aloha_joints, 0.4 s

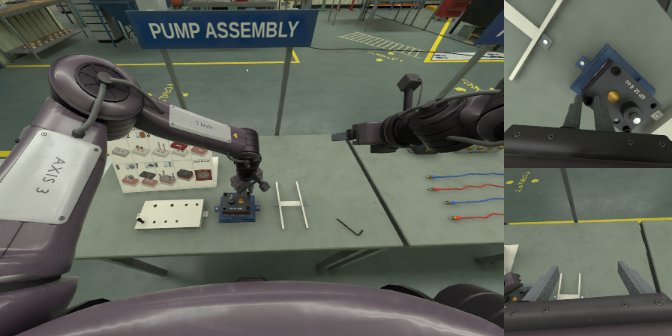R joints 119 87 -92 136 -75 -12 -46, 477 -298 367, 70 6 -71, 8 -100 0, 92. L joints 107 -1 -134 88 -47 18 -146, 475 -1 85, 0 0 -100, -57 82 0, 18. Torso joints 850. Base. Camera 131 -6 675, 62 -2 -78, -4 -100 0
[1.867, -0.011, -2.331, 1.528, -0.815, 0.320, -2.556, 0.16, 2.074, 1.524, -1.614, 2.379, -1.309, -0.206, -0.805, 0.83, 0.850, 0.000, 0.000, 0.000]

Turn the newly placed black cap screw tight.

[1.781, 0.047, -2.212, 1.498, -0.954, 0.250, -2.031, 0.16, 2.073, 1.523, -1.614, 2.379, -1.309, -0.206, -0.805, 0.83, 0.850, 0.000, 0.000, 0.000]
